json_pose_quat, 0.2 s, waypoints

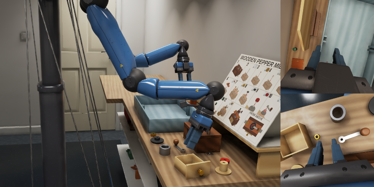R 423 -464 54, -40 -4 -92, 2 100 -5, 25. L 588 69 172, 0 -40 -92, -100 0 0, 36. Base. Camera 18 -1485 505, 19 95 -23, 98 -19 2
{"right": {"position": [0.423, -0.464, 0.054], "rotation": [0.202, -0.017, -0.979, 0.022], "gripper": 0.025}, "left": {"position": [0.588, 0.069, 0.172], "rotation": [0.144, 0.692, -0.693, 0.146], "gripper": 0.036}, "base": [0.000, 0.000, 0.000]}

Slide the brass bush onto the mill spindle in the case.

{"right": {"position": [0.418, -0.462, 0.055], "rotation": [0.228, 0.122, -0.965, 0.043]}, "base": [0.000, 0.000, -0.001]}
